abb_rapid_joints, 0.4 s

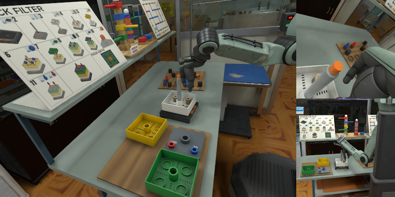R joints -38 16 94 -38 -102 71, 561 225 123, -1 -1 -100, 71 -70 0, 20, tips 20 29 148, 20 83 150, 8 53 86, -14 49 79. Torso joints 796. Base. Camera 316 914 494, 50 -70 -50, -85 -52 -12
MoveAbsJ [-38.0,16.5,93.6,-37.7,-102.1,71.4], vmax, fine, tool0;
g_MoveTo 20.5;
Set_thumb [19.7,28.6,148.3];
Set_index [20.1,83.4,150.1];
Set_middle [8.4,53.0,86.0];
Set_ring [-13.6,48.8,78.7];
Set_torso [795.8];
Set_base [0.0,0.0,0.0];

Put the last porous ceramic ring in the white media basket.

MoveAbsJ [-28.3,16.4,93.0,-37.2,-99.5,63.1], vmax, fine, tool0;
Set_thumb [19.8,28.3,148.3];
Set_index [19.9,82.4,150.0];
Set_middle [7.4,52.9,89.4];
Set_ring [-13.6,48.8,79.5];
